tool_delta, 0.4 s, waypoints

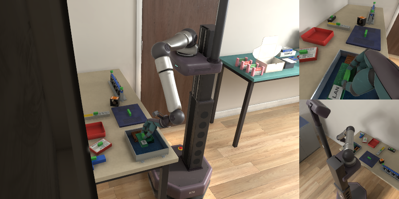R -3 861 1094, -53 83 -20, -36 0 93, 14, tips 15 27 124, 15 67 125, 6 45 63, -10 42 56, -22 42 51. Base. Camera 1801, 2 50 86, 100 -3 0

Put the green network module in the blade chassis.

R500499506499500502486t501512497i501487497m500500500r500500500l501500500 B500500500
